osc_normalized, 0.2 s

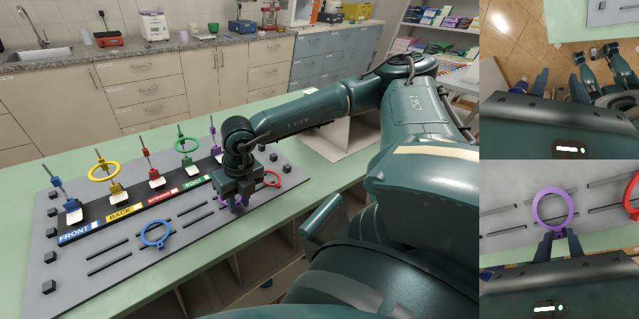R 339 -286 33, 0 0 -100, -18 -98 0, 29. L 360 280 249, 0 0 -100, -50 -87 0, 40. Base. Head -43 40. Camera 91 -58 465, 56 -52 -64, -68 -73 0

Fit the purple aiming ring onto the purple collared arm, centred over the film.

[0.000, 0.000, 0.000, 0.000, 0.000, 0.000, 0.96, 0.000, 0.000, 0.000, 0.000, 0.000, 0.000, 0.27, 0.000, 0.000, 0.000, 0.000, 0.000]
